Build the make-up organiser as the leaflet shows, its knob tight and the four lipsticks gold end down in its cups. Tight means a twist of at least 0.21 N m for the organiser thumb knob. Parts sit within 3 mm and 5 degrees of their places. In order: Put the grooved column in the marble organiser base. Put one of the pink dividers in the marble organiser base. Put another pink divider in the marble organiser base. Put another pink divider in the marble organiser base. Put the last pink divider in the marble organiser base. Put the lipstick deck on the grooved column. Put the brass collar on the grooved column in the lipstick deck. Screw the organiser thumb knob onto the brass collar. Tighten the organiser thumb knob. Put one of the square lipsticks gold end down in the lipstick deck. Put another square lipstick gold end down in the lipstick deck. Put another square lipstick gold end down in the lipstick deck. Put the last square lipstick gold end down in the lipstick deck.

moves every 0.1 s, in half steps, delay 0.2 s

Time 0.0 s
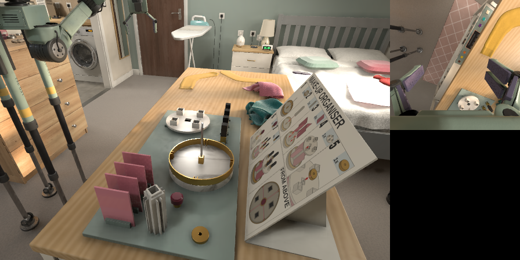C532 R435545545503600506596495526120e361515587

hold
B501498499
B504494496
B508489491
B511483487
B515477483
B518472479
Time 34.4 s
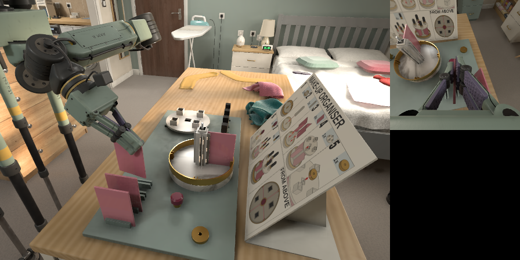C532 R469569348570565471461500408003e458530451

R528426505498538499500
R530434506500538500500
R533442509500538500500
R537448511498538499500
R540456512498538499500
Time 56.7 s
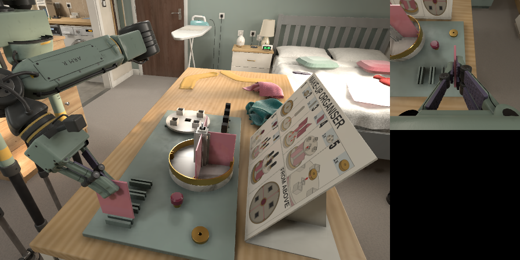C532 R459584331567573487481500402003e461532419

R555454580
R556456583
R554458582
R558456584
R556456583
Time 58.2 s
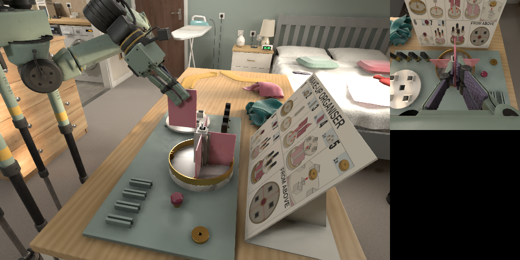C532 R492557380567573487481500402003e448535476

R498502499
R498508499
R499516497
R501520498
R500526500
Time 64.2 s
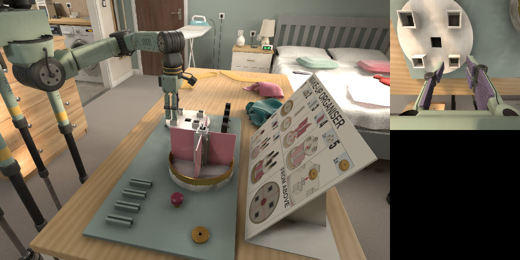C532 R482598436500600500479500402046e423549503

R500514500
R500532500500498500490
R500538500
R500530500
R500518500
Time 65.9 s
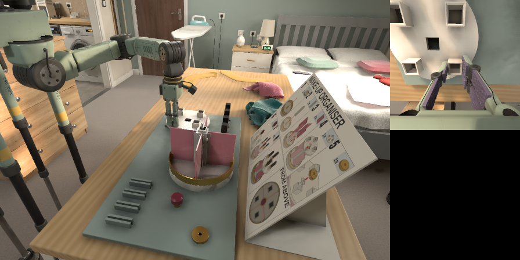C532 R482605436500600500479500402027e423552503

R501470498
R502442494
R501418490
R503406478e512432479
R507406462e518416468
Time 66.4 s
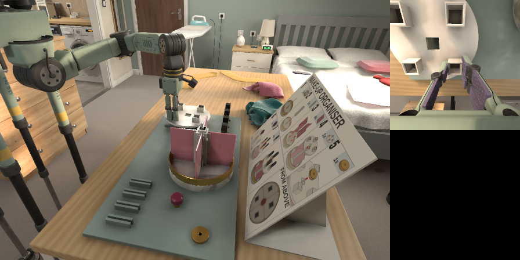C532 R482597435499600500479500402027e424549503

R511416444e530428457
R514426431
R515440421501500498500
R516452412501498498500
R517460402e557474429
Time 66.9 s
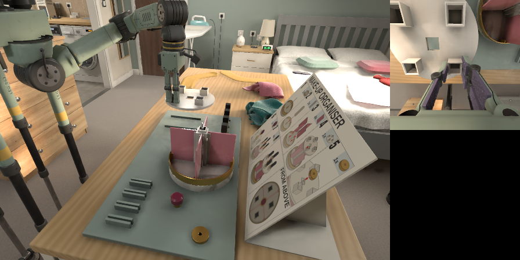C532 R485574422499600500479500402027e430531493

R518468405e557490427
R519472403e554490424
R517472404
R517470402501498498500
R517470402
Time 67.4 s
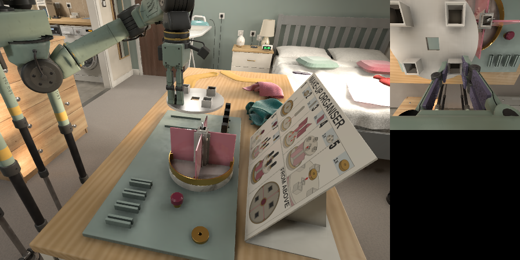C532 R490565396499600500480500402027e445525474

R518482407
R515504414
R512524436
R507536468
R503532492
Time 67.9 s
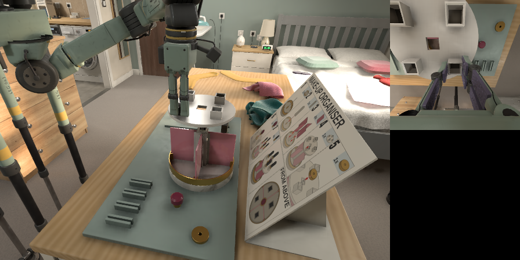C532 R494562371499600501481501402027e454521450

hold
hold
hold
hold
R499502502
R499506502501498498500
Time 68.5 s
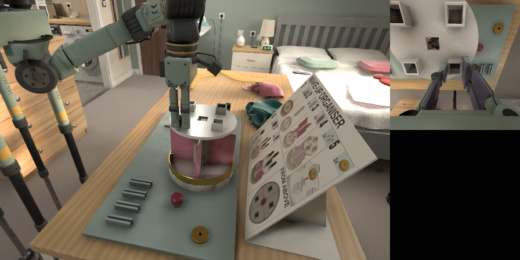C532 R494567368499600500481500402027e456524448

R500510500
R500510500
R500510500
R500510500
R500510500
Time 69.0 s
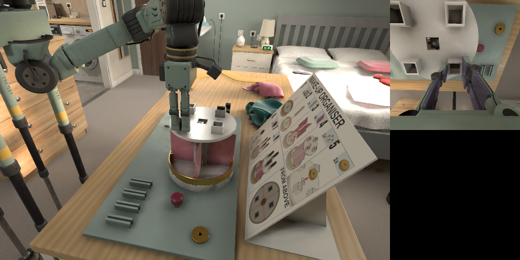C532 R494569368500600500482500402027e456525449

R499510502
R499508502
R500508500
R501510498
R500510500
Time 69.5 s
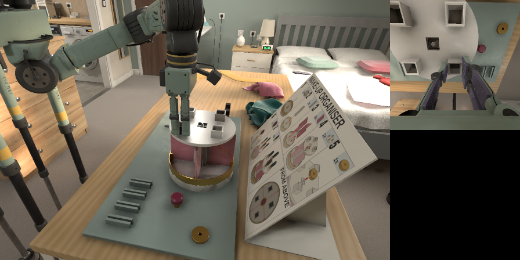C532 R494572369500600500482500402027e457526449

R500508500
R500506500
hold
R500504500
hold
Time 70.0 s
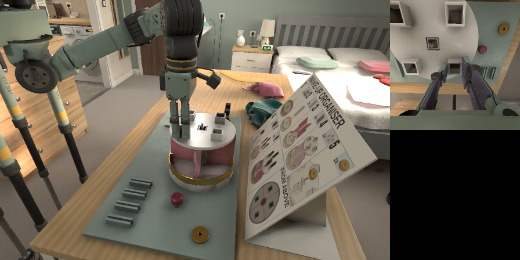C532 R494574369500600501482501402027e457527449

hold
R500498500500500500500
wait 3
R500500500500500500510
hold
hold
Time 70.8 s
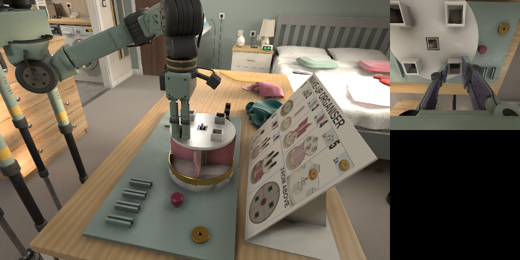C532 R494574369500600500482500402027e457527450

hold
R500496500
R500478500
R501458496500500500515
R503436486
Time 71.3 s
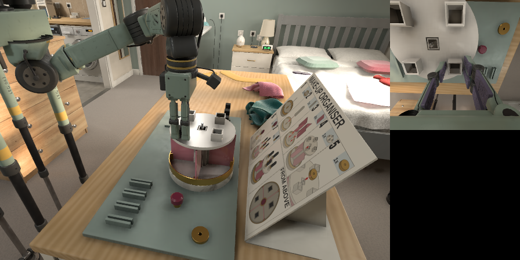C532 R494574369500600501482500402037e457527449

R507436468
R514468441
R520508418
R523536409500502500500
R523546411
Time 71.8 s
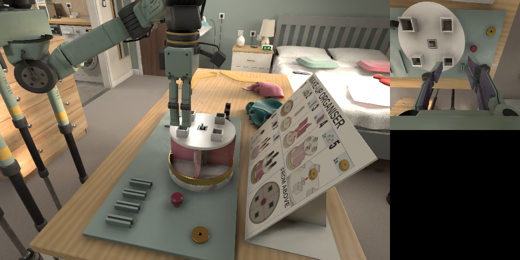C532 R496561362500600500482500402052e457521440

R522550412
R521556414
R521564422
R518572430499502497500
R513580443
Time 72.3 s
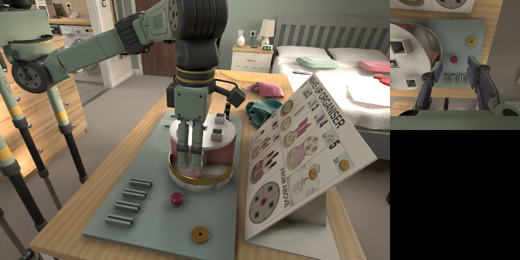C532 R502573338499600501481500402052e460528416

R511588455
R509590469
R507582481
R503566491
R501544496
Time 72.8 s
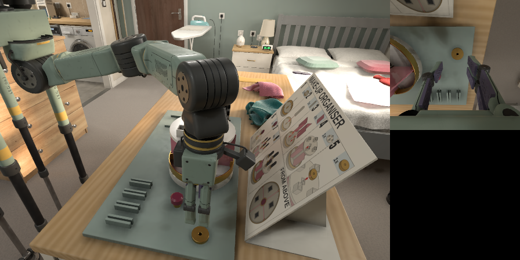C532 R505594324499600501480501402052e461540402

R500520500
hold
R500500500
hold
hold
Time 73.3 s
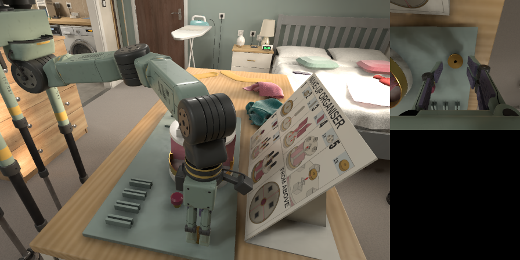C532 R506604323500600500481500402052e461545401

hold
hold
R500502500
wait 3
R500512500500500500495
R498524499
R498528499
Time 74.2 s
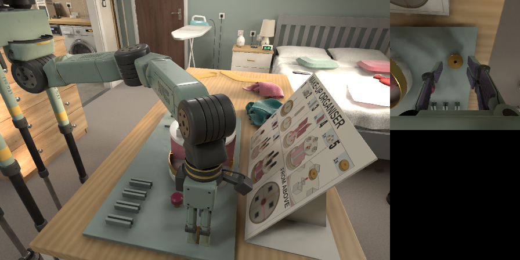C532 R506604323500600500480500402052e461545401

R500524500
R500516500
hold
hold
hold
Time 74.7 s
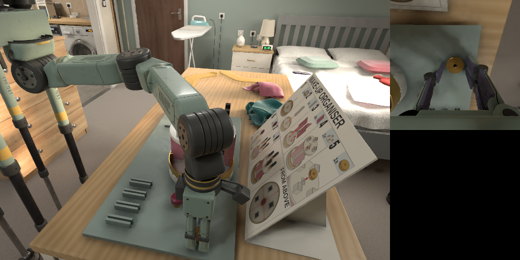C532 R505610323500600500480500402047e462548402

R502498501500500500460
R502500501500500500460
R500500500500500500460
R498500499500500500460
hold
hold
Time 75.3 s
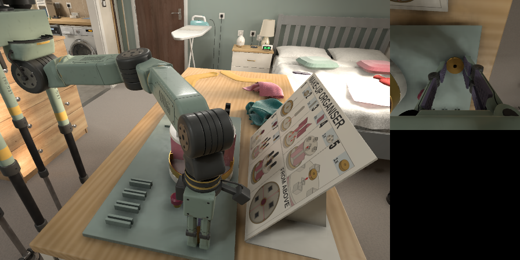C532 R505610323500600500480500402035e462548402

hold
hold
R502488501
R502468501
R501442503
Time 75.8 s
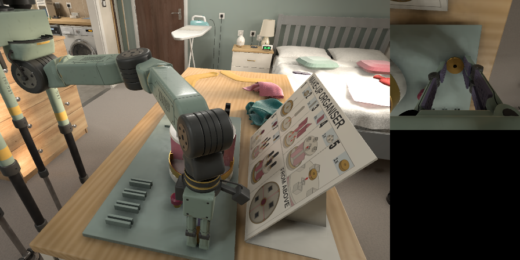C532 R505610323500600500480500402034e462548402

R499418508
R500402519
R500400532
R501406545
R501412558
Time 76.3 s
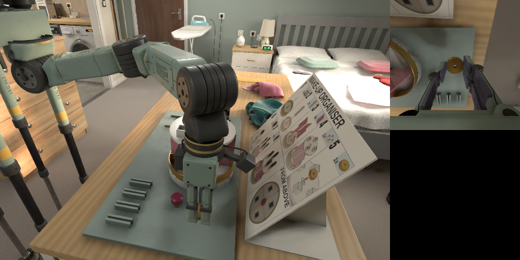C532 R506591325500600500480500402034e461540403

R503420571
R501434581
R503446590
R503458594
R503466601
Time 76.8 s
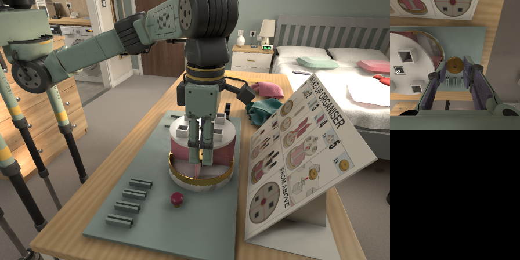C532 R506569344501600500480500402034e460528417

R502470603
R501484600
R502508592
R502528566
R503538535
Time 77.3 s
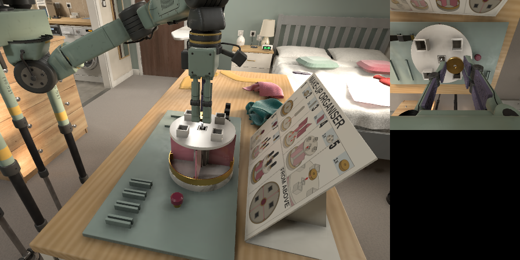C532 R506562370501600500480500402034e457522441

R500532513
R499514502
R500502500
hold
hold
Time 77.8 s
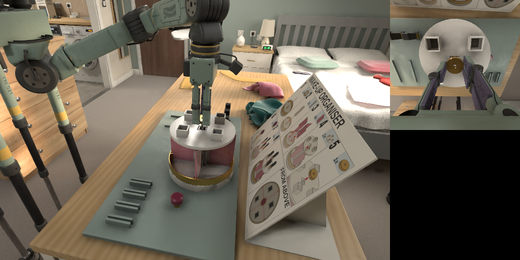C532 R507569377500600500480500402034e456525450

R500502500
R500508500
R500510500
R502510501
R502510501
R499512502
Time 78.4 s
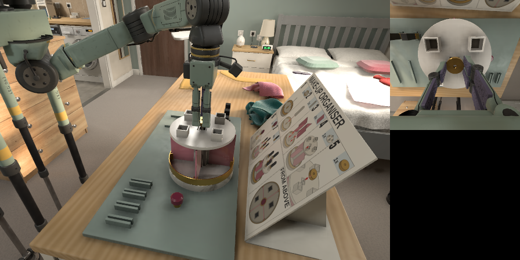C532 R507570377500600500480500402034e456526450

R499512502
R500508500
hold
hold
hold
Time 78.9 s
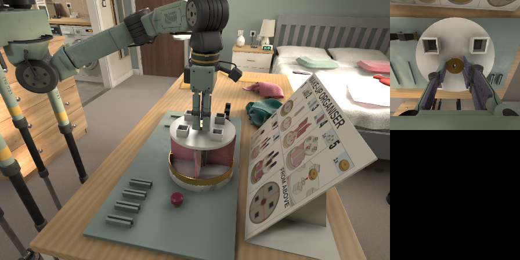C532 R507573377500600500480500402034e457527451

R500500500
R500502500
R498504499
R500508500
R500508500
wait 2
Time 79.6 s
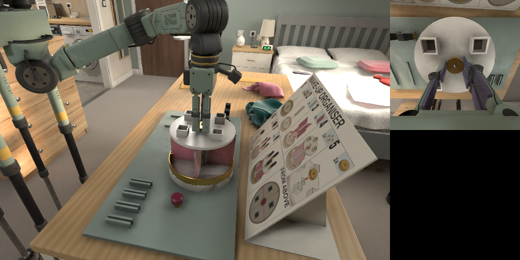C532 R507574377500600500480500402034e457527451

R500502500500500500511
hold
hold
hold
R500494500
R500478500
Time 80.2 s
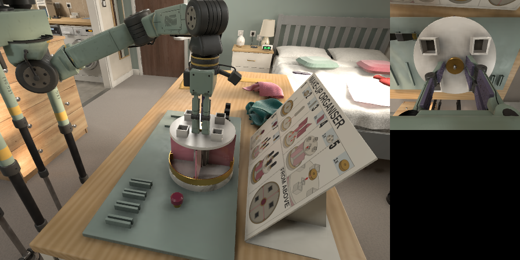C532 R507575377500600500480500402046e457528451

R498456499
R496430492500490500500
R492420480500480500500
R480434453500472500500
R469466430500468500500
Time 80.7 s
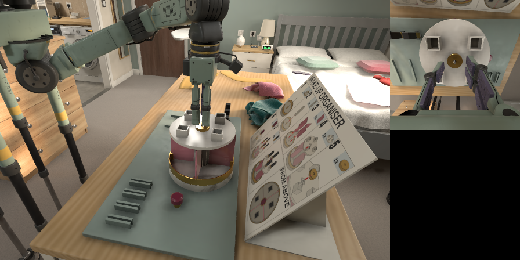C532 R507566377500600500483500401046e456524449

R461498417502466501500
R461522417502464501500
R467544425500466500500e512514460
R471560437498466499500
R475574449498466499500
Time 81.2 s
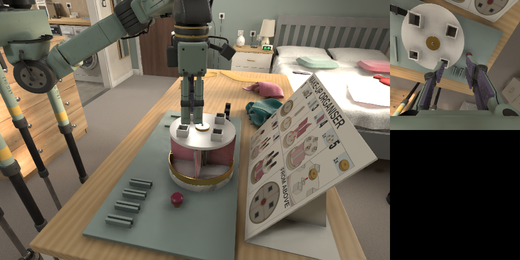C532 R498559359500600501513501401046e456518435

R478584459500468500500
R485590469500472500500
R491592478498476499500
R494592487497478501500
R496582492498482499500
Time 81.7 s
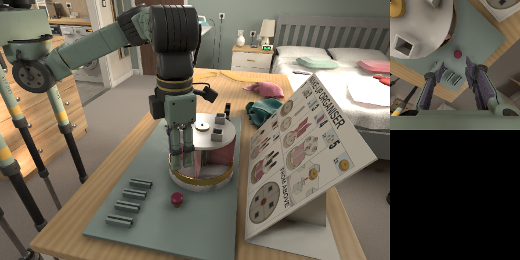C532 R492579345500600501542501409046e459524429

R497564497500486500500
R498544499500490500500
R500522500
R500506500
hold
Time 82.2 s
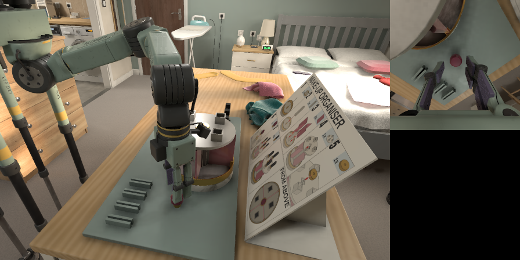C532 R491599343499600501556501417046e462532428

hold
R500512500500500500494
R503524499
R503530499
R501526498498500499500
R500514500
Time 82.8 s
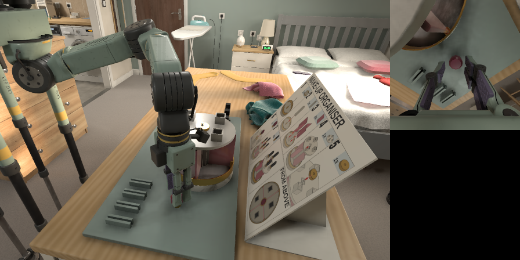C532 R491603343500600501556501417040e463534428

R499504502
hold
hold
R500500500500500500460
hold
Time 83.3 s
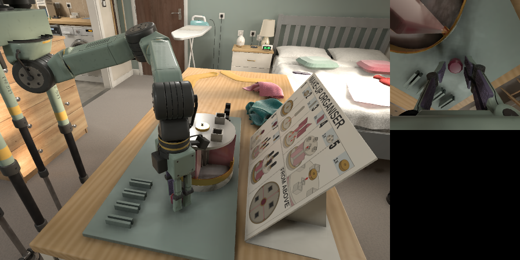C532 R491606343500600500556500417040e463535429

hold
hold
hold
hold
R500496500
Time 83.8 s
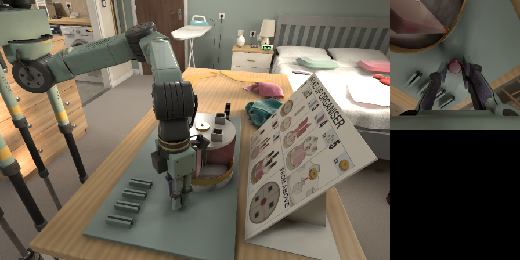C532 R491606343500600500556500417030e463535429

R500478500
R502454501
R503428503500498500500
R504406506500496500500
R505396510502494501500e489472502
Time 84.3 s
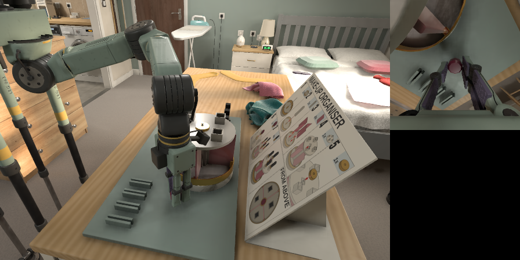C532 R491602343500600500556500417030e462533429

R509398518502492501500e492482504
R514400528502486501500e488474509
R517400536500482500500
R521406548500476500500
R526418558502470501500
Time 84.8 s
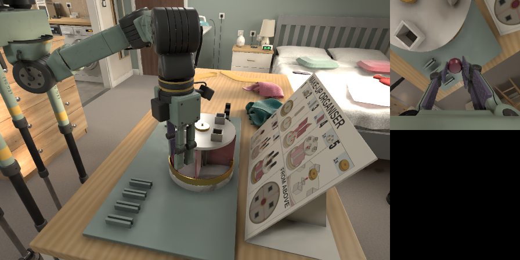C532 R493575347500600500562500422030e459525430

R532432566502466501500
R533448571500464500500
R534470571500464500500
R534490571500464500500
R526530558502470501500
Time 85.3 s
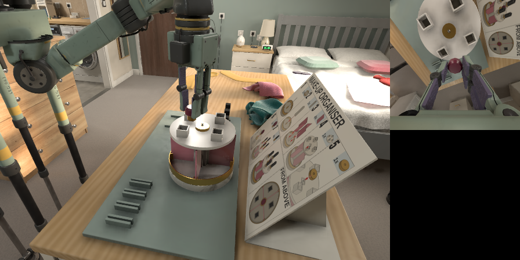C532 R501554363500600500581500442030e454515437

R519560543502478501500e509534541
R510564525500488500500e518548534
R505550510e514538522
R499526502
hold
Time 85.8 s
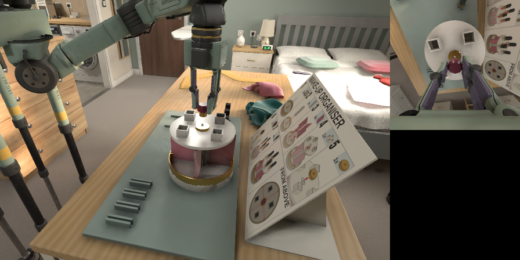C532 R507562377499600500593500463030e455520448

hold
hold
R500502500
R498506499
R498510499500498500500
R498512499
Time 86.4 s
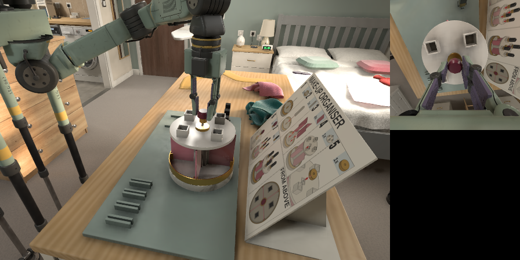C532 R507566377500600500593500463030e455522449

R500512500
R500506500
R500498500
hold
hold
